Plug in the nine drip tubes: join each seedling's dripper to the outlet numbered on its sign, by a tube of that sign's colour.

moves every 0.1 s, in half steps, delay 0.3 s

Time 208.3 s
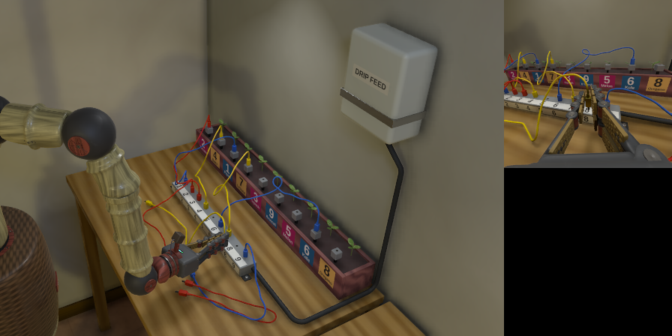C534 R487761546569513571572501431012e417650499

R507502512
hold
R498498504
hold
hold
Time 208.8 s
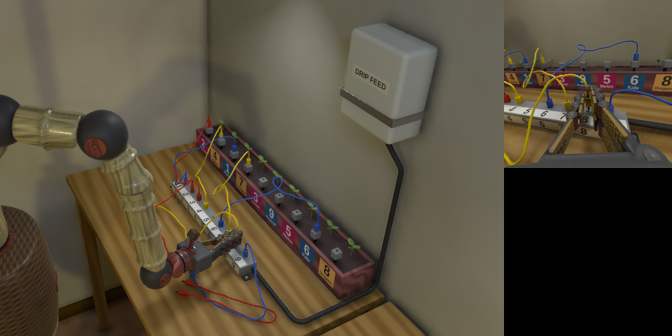C534 R495764553571513569570501429012e421654506

hold
hold
R497496502
hold
hold
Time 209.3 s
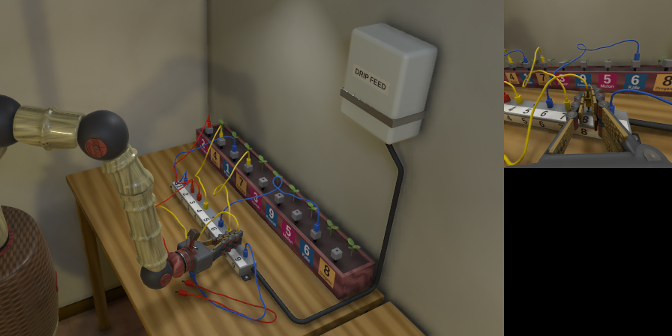C534 R495765553571513570570501429012e421655507

hold
hold
hold
hold
hold
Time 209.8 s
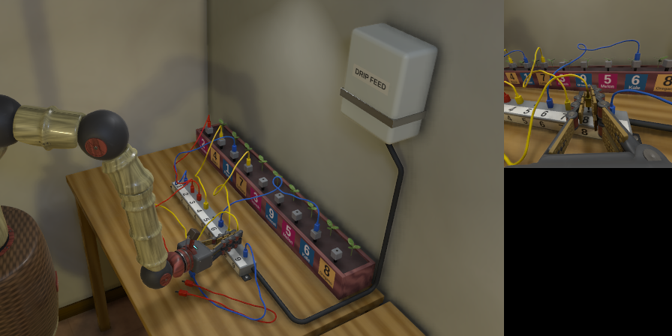C534 R494765554571513570570501429012e421654507

hold
hold
hold
hold
hold
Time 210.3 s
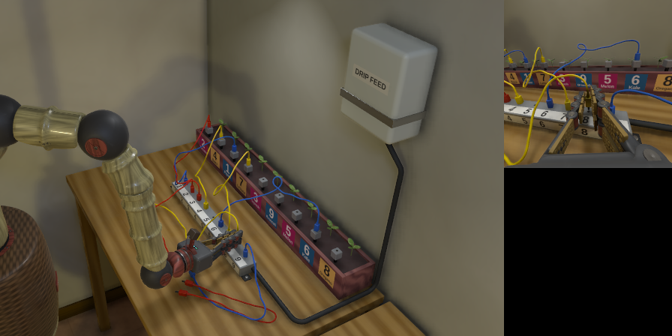C534 R495765554571513570570501429012e421654507

R496498501
R496502501
R497506502
R498506501
R497506500
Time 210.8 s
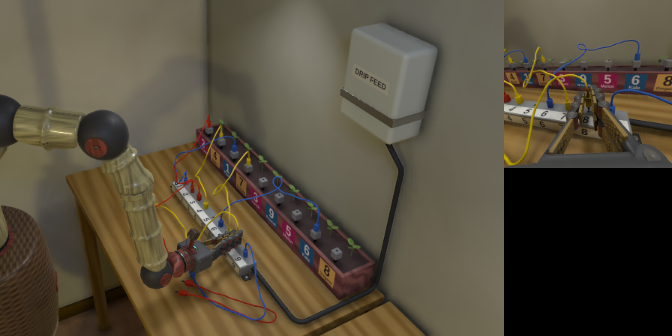C534 R494765554571513570570501429012e421654507

R497508500
R498510501498500501500
R500510503
hold
hold
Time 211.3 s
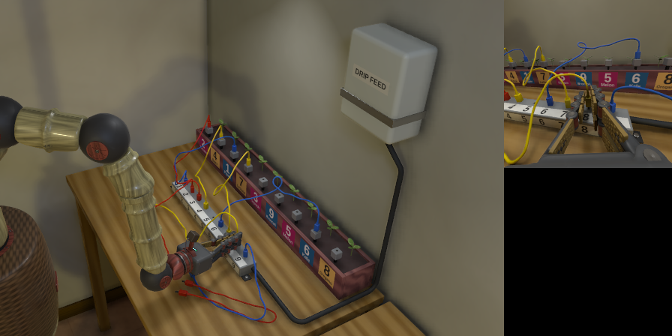C534 R494766554571512570570501429012e421657507

hold
R497508502
R497514502
R497518502
R497520502
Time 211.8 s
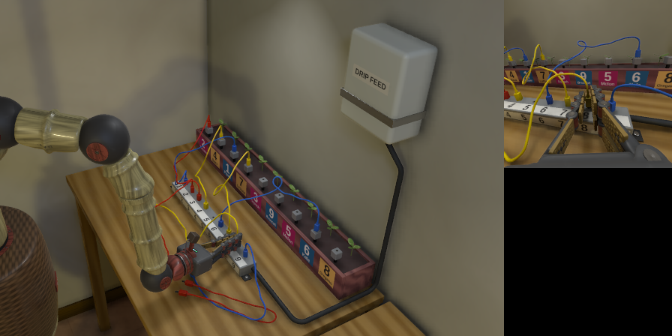C534 R494767554570513570570501429011e422657507

R497522502
R497516502
hold
R497518502
hold
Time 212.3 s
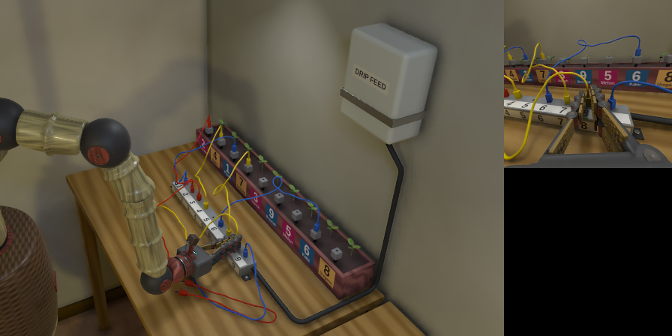C534 R494769554571512570570501429011e422659507

hold
R497510502
R497504502
R497498502
R497494502
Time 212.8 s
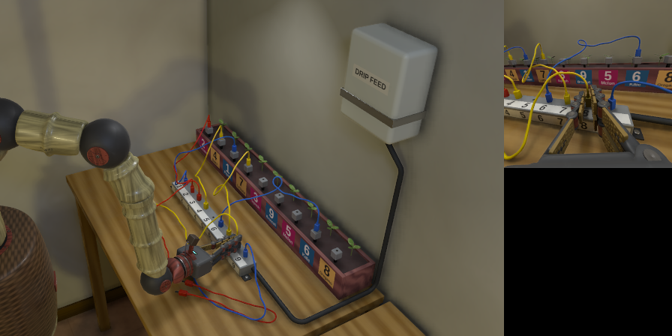C534 R494769554570512570570500429011e423660507

hold
hold
hold
R496496501500500500512
hold
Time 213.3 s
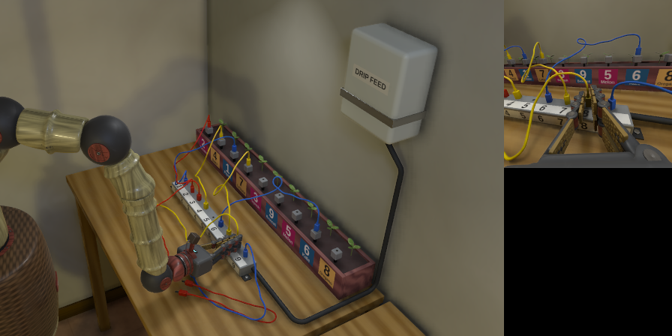C534 R494769554571514570570501429011e422658507

hold
hold
hold
hold
R500498500
